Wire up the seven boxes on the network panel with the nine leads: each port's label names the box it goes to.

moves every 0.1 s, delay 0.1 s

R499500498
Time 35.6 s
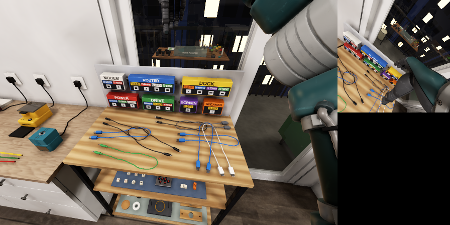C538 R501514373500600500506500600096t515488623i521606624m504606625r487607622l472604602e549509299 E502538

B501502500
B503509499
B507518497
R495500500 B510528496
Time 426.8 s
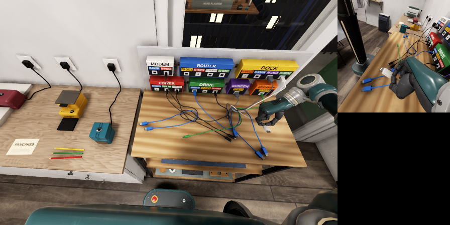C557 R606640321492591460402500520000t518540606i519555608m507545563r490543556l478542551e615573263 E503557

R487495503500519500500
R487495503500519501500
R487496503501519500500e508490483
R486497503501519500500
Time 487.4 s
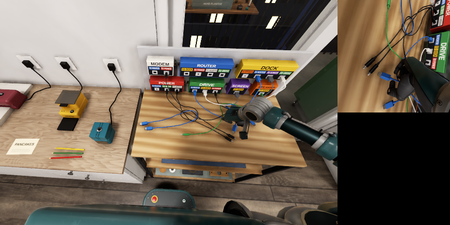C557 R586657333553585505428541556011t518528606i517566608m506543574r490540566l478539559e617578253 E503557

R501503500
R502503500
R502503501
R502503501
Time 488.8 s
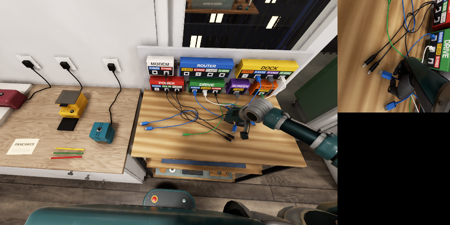C557 R588660334552585505428541556003t518534606i518559608m506543574r490540566l478539559e617578253 E503557

Rt500503500i501495500
Rt500503500i501495500
Rt500503500i500495499
Rt500503498i500496497r500500499
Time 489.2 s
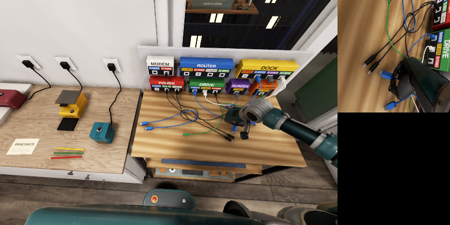C557 R588660334552585505428541556000t518536607i519554609m506543574r490540566l478539559e617578253 E503557

Rt501510494i502490493m500500498r500500497l501501498
Rt502515491i503485490m500500497
Rt502515491m500500497r500500497l501500497
Rm500500497r500500497l500500498
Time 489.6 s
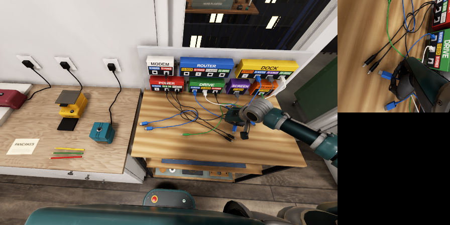C557 R588660334552585505428541556000t518537606i519552607m506543571r490540563l479540557e617578253 E503557

Rt502515491m500500497r500500497l500500498
Rm500500497r500500497l500500498
R499498499i503486491m500500497r500500497l500501498
R498491498
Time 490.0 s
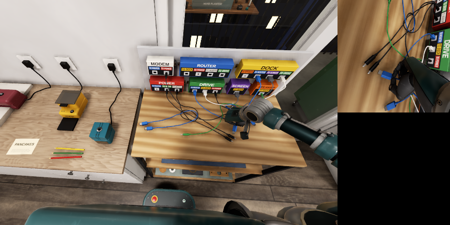C557 R588660334552585505428541556000t518537606i520552607m506543568r491540560l479540555e617578253 E503557

R496482496500502500500m500500497r500501498l500501498
R495478496499507502500
R495479497497512503500
R495482499497516504500t502516491m500501499r499501499l500501498e501493504
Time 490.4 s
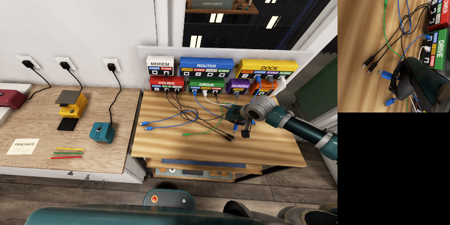C557 R586653333551586501431540561000t518537606i519551607m506543564r491541558l478541552e618576253 E503557

R495485500498518505500e500495504
R497486500498518505500
R496488499498518506500m500501499r500501499
R496488500499518506500
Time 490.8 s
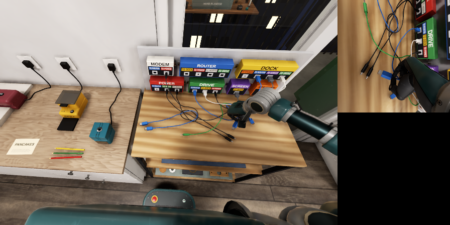C557 R585647332544589487444538574000t518537606i519552608m506544564r490542557l478542551e618574254 E503557

R497488501499518505500
R497488501500518505500
R496489500501518506500
R496489500501518506500
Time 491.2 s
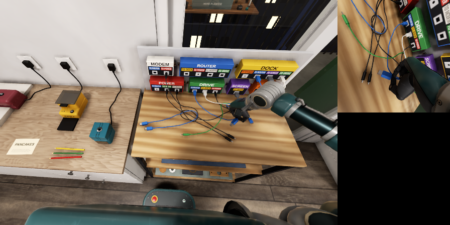C557 R583642332528593475466534588000t518537606i519552608m506545563r490542556l478542551e619574253 E503557

R496488501502518505500
R496489501502519505500
R496489500502519505500
R496489500503518505500
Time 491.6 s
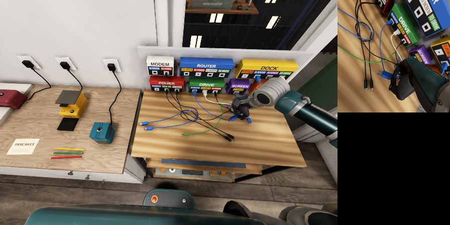C557 R581638333515595472486530594000t518537606i519552608m506545563r490542556l478542551e619573253 E503557

R496489501504518505500
R496490501504518504500
R495491501504518504500
R495490502505518504500
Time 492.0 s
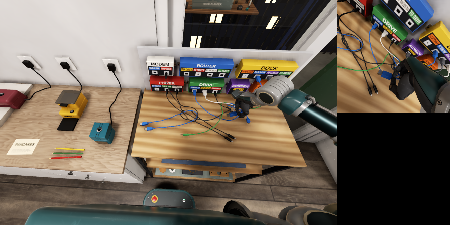C557 R579633334499597476514524596000t517537606i519552608m506545563r490542556l478542551e620572251 E503557

R495490502505518503500
R495491502505518503500
R494491502505518503500
R494491502506518502500
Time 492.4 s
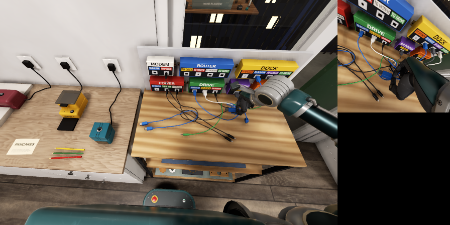C557 R577630335488598486538518591000t517537606i519552608m506545563r490542556l478542551e620572251 E503557

R494492503506518501500
R494492503506518501500e498503506
R494492504506518501500e497504508
R493493504506518500500e495508510
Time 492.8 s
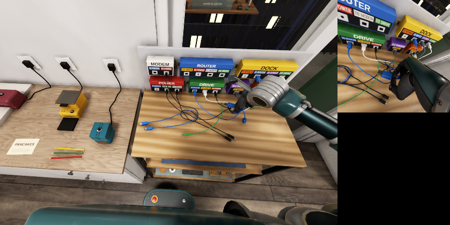C557 R575626338484599499561511578000t517537606i519552608m506545563r490542556l478542551e618574253 E503557

R493493505506518500500
R494494505506518499500
R494494505506518498500
R493495505505518498500
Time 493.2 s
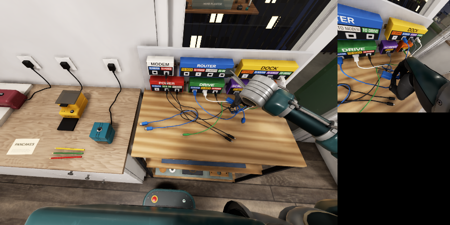C557 R573624341486598512580504560000t517537606i519552608m506545563r490542556l478542551e615580260 E503557

R493496506505518498500
R494496507506518497500
R494496507506519497500
R494497507505519497500
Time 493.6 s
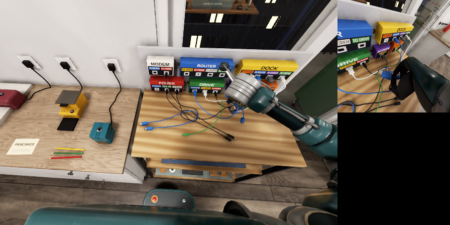C557 R571622344493597522592498539000t517537606i519552608m506545563r490542556l478542551e610585266 E503557

R494498508504518496500e482508524
R494499508504516496500e490485528
R494499507504515496500e496461532
R496499507503516496500e494450535
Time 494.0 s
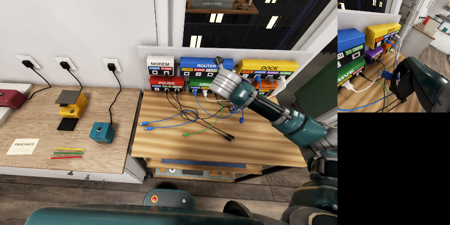C557 R569621348506595530599491510000t517537606i519552608m506545563r490542556l478542551e603581281 E503557

R497499508503517496500e487453535
R498499511503515496500e482467530
R499500516502511496500e482485522
R499502519501507498500e485496515
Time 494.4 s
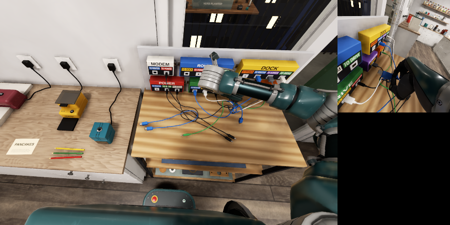C557 R569621353519593532598485486000t517537606i519552608m506545563r490542556l478542551e597567293 E503557

R500503518
R500501515
R500500509
R499499505
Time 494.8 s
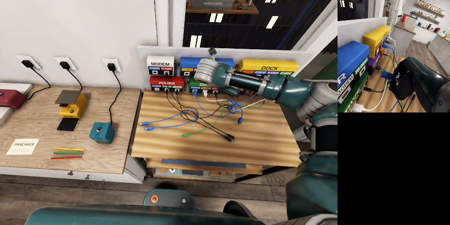C557 R570623361521593531597484482000t517537606i519552608m506545563r490542556l478542551e594567297 E503557

R499499502
R499499501
hold
hold
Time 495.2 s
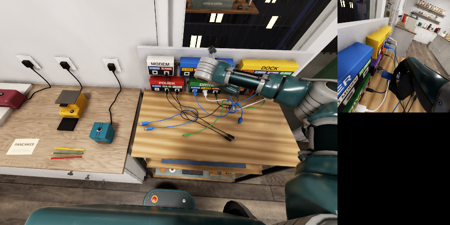C557 R570623362521593532597484482000t517537606i519552608m506545563r490542556l478542551e593567297 E503557

hold
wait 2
R497500504498501498500
R496501509496501496500
R495501512495501495500
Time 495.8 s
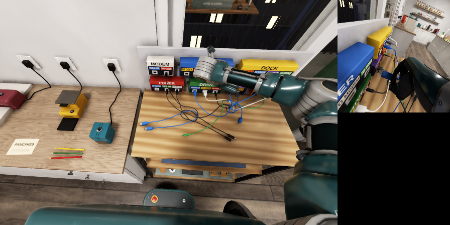C557 R570623364523593529597482482000t517537606i519552608m506545563r490542556l478542551e592567298 E503557

R496501511495501495500
R497500507
R498499503499500499500
R499499501
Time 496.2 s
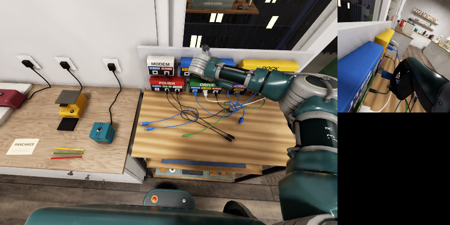C557 R569623367528593524595476482000t517537606i519552608m506545563r490542556l478542551e586567302 E503557

hold
hold
hold
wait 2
R499500500
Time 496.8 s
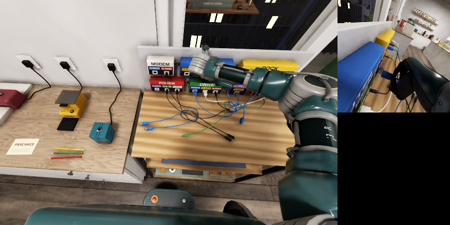C557 R569623368528593524595476482000t517537606i519552608m506545563r490542556l478542551e585567303 E503557

R499500502
R499500502
R499499502
hold
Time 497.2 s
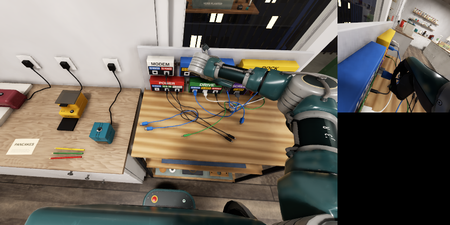C557 R569624369528593523595476482000t517537606i519552608m506545563r490542556l478542551e585567303 E503557

R499498501
R499499501
R499499502
hold
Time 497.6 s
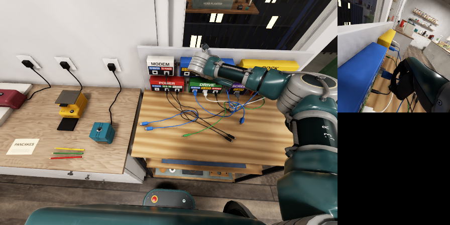C557 R569624370528593523595476482000t517537606i519552608m506545563r490542556l478542551e584567304 E503557

R499499501
hold
R499499499
hold
hold
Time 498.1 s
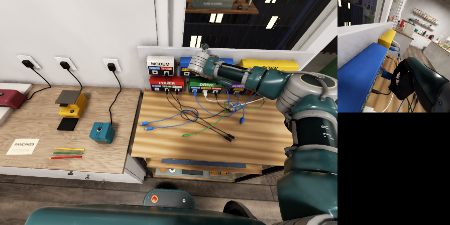C557 R569624370528593524595476482000t517538606i519552608m506545563r490542556l478542551e584567304 E503557

hold
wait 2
R499498500503499499500
R498497500506499499500
R498497501507498499500
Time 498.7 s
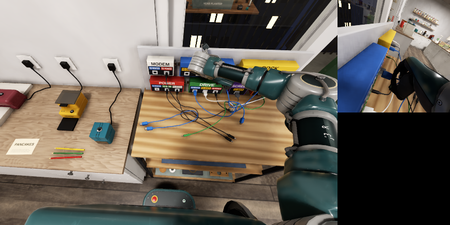C557 R569623370528592526595476482000t517538606i519552608m506545563r490542556l478542551e585567303 E503557

R498497502507498499500
R498497501505499499500
hold
hold
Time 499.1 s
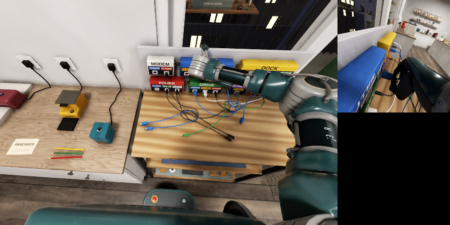C557 R569623371529589534595476482000t516537606i519552608m506545563r490542556l478542551e586568303 E503557

R498498500501500500500
hold
R499498500
hold
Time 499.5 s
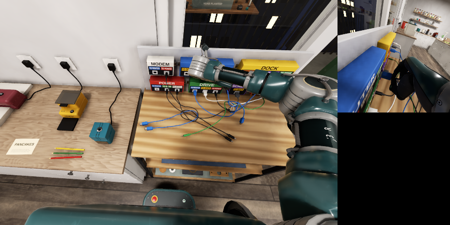C557 R569623371529589535595476482000t516537606i519552608m506545563r490542556l478542551e586568302 E503557

hold
R499499502
R499499504
R499499504
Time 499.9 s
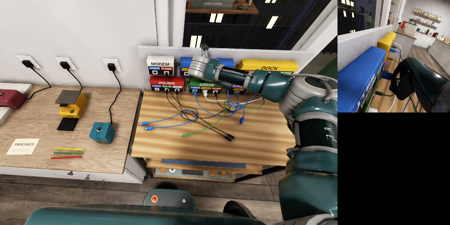C557 R569623372529589535595476482000t516537606i519552608m506545563r490542556l478542551e586568303 E503557

R499499505500499500500
R498499506
R498499508500500500500
R498499509
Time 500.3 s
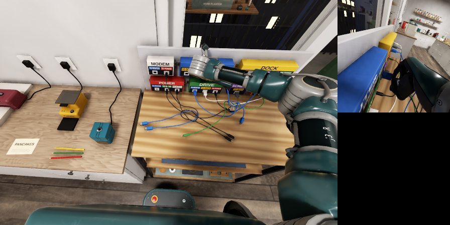C557 R569623373529589534596476483000t516538606i519552608m506545563r490542556l478542551e585568304 E503557

R498499510
R498498509501500500500
R499498511
hold
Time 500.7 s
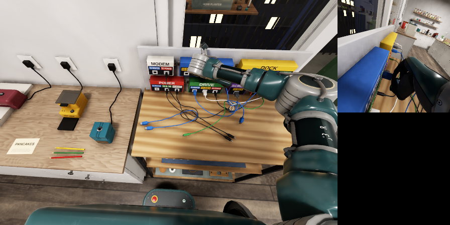C557 R569623375529590534595476482000t516538606i519552608m506545563r490542556l478542551e584568305 E503557

R499499512
hold
hold
R499499509
